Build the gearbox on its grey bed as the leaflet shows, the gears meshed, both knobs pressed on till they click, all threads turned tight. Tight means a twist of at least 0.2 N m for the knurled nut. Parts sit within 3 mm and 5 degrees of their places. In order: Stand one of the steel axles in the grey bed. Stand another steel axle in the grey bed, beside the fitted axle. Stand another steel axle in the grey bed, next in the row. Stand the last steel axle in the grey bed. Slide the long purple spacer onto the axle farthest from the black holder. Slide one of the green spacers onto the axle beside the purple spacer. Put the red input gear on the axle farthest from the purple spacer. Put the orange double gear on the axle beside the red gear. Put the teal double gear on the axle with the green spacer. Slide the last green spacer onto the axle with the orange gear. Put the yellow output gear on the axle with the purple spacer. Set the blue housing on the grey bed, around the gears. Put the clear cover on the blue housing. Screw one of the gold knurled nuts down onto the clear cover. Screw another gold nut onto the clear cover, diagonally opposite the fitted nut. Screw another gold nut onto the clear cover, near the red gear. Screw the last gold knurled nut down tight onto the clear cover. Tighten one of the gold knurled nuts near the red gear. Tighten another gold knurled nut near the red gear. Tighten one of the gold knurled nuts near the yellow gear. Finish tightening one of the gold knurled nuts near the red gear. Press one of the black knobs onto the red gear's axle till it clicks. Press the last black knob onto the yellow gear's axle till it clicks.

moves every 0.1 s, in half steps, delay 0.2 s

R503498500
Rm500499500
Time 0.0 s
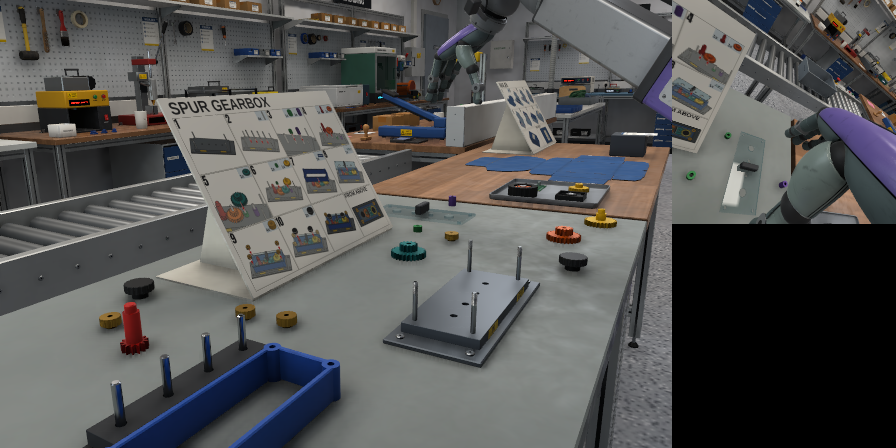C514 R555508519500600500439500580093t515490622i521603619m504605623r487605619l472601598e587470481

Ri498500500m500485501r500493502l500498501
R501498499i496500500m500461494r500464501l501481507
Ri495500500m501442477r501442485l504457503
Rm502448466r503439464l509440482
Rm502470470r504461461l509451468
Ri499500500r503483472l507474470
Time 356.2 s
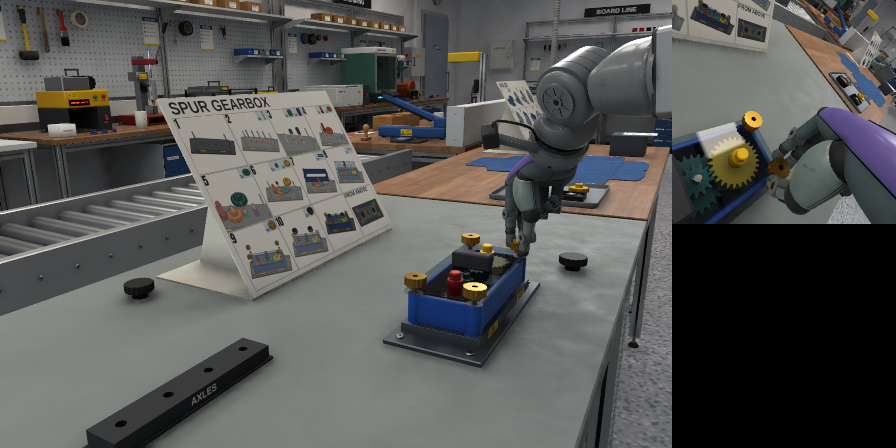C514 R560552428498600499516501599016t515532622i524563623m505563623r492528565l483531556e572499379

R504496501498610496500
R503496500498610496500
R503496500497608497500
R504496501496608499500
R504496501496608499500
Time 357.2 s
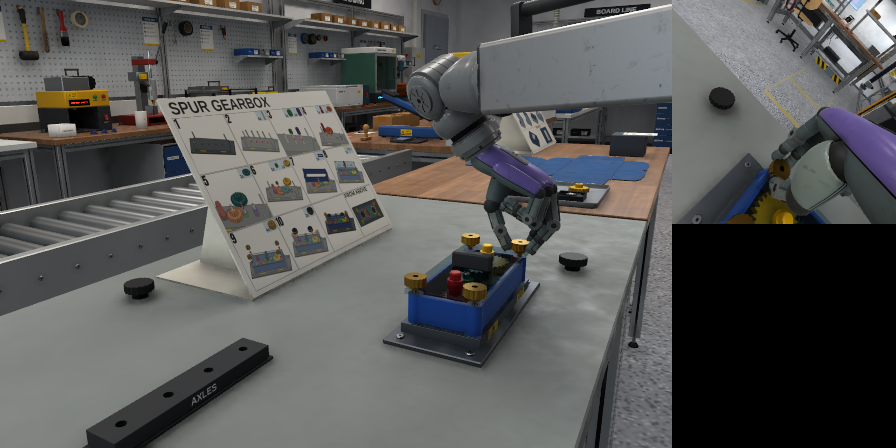C514 R560552429500600501593501464015t511532622i524561622m505563623r492528565l483531556e546500413

hold
R503496497497496500500t505514495i499495499m500492497r500500499
R503496497497486500500t499500500i499500500m500501500r500499501
R503496497499464499500i500501500
R503498497500434500500t500500499m500501500
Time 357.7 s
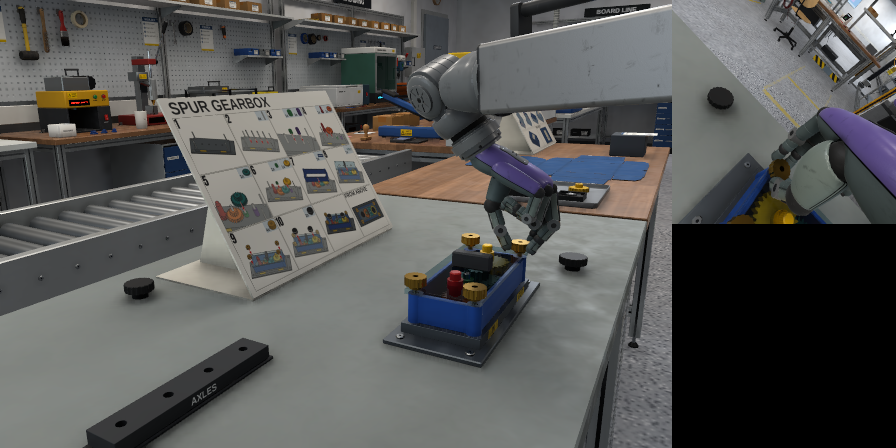C514 R560552429499600501593501465016t512532622i524561622m505563623r492528564l483531556e546500413

R503498497500412500500t500501500i500501500m500501500
R503498497501404499500t500500499i500501500m500501500
R501498499501402499500t500497500i500505500m500505500
R503498497501402499500t502495499i500507500r500500503l499501504
R503498497501404499500t503495499r499502507l499500506
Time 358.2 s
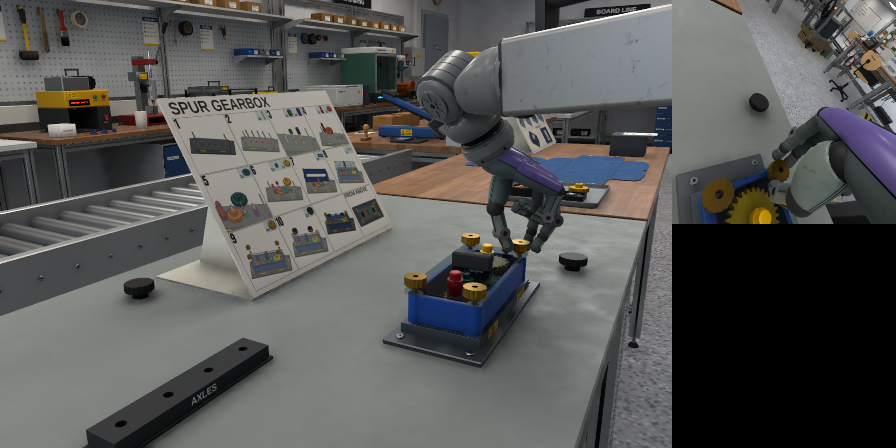C514 R560552428499600500597501524021t512528622i524564622m505565623r492527565l483531556e548499397

R503496497500404500500t503498500m501502500r499502507l499500507
R501496499500404500500t502500500i500500501r499502507l500500510
R503498497501404501500t501501501r500502506l500501508
R504498498501404501500t500503500i500499500m500495499r500502505l500501506
R504498498501404501500t500505500i500496499m500494499
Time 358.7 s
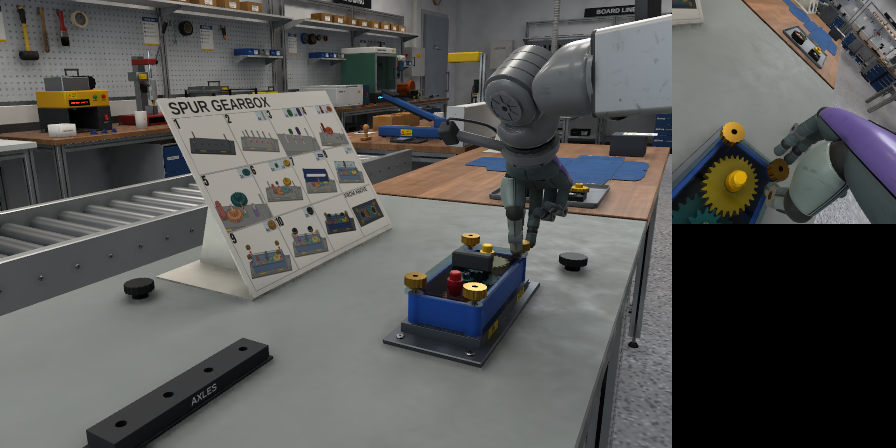C514 R559552428500600499543501590031t515524622i524570623m506570623r491529573l482531564e565499381

R503496500503426500500t500505500i500493500m500494500
R504496501503462500500t500504500i500496500m500495500
R503498500501488501500t500504500i500496500m500495500l500500501
Rt500499500i500495499m500501500
Ri500494499
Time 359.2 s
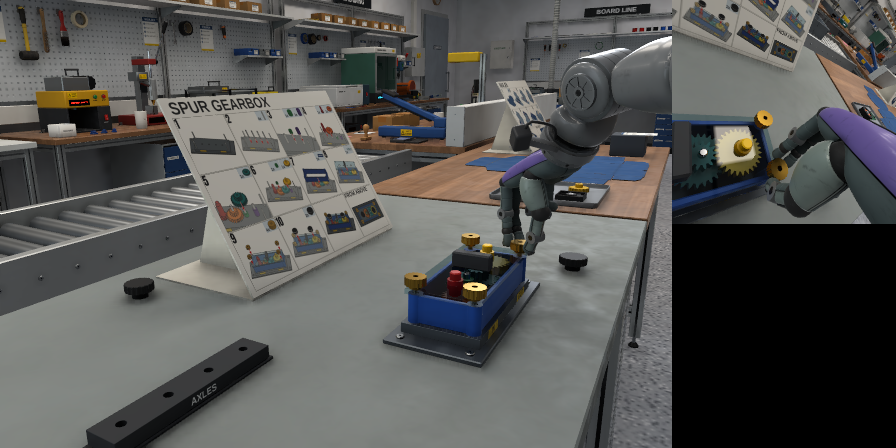C514 R560552428500600500476500597021t515529622i524565623m506564623r491531578l482532570e581499379

R501500499499522501500t501510497i499495499m500494498r500500498l501500499
R501500499497560500500t502519494i498491498m499489496r500499496l501499496
R500500497499588499500t502517494l502499496
R501498499501598499500t503518494i498489497m499490496r500499496l502499496
R503498500501600499500t505519493i497488497m500488495r500499496l502500496
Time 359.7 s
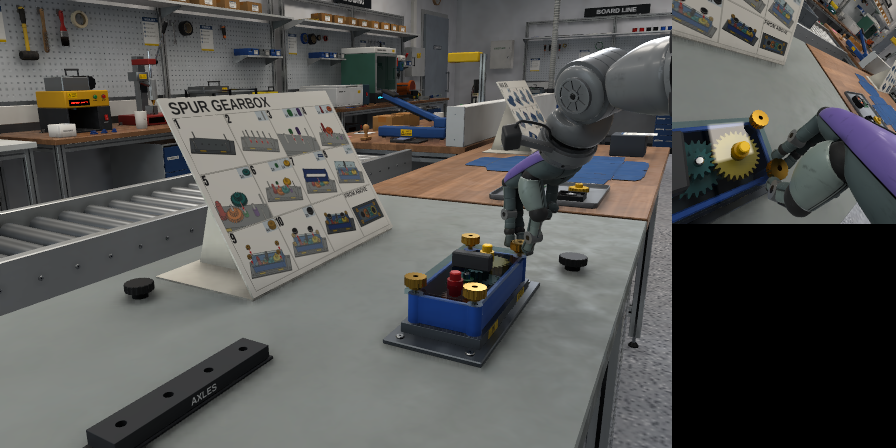C514 R560552428499600499494501600017t514531622i524563623m506562623r492531577l482532569e577499379

R503498500499600499500t507522491i497487496m500487494r500499496l501499496
R503498500499600499500t508520492i497489497m500489495r500499496l501499496
R503498500499600499500t510518493i497490497r500499496l500499496
R500498500499584499500t512521492i497489497r500499496
R499498501499558499500t513523490i497486496m499490496r500499496
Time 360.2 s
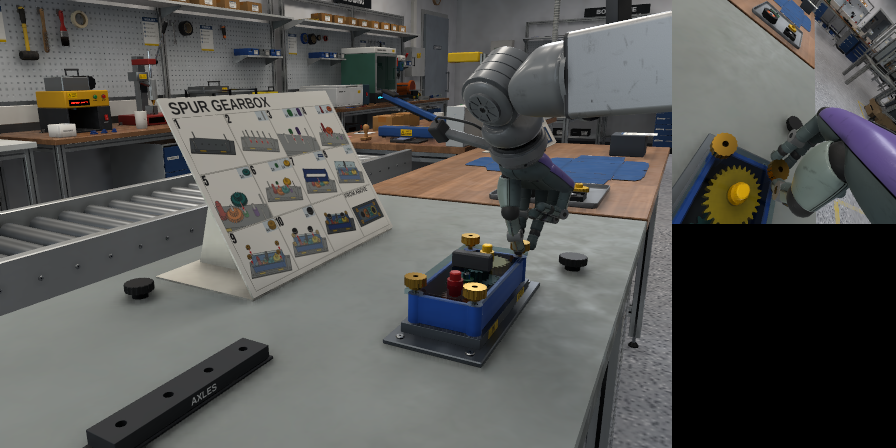C514 R560552428499600500576501565015t509532621i525561623m506562622r492530572l484530562e556499386

R499498501499540499500t516525490r500499496l500501498
R501498499500496500500i497485495m499489495r500500496
Rt517523490m500491496
Rt517523490i496483495m500493497r500500497
Rt515523489i496481494m501498499r500500497l501500500
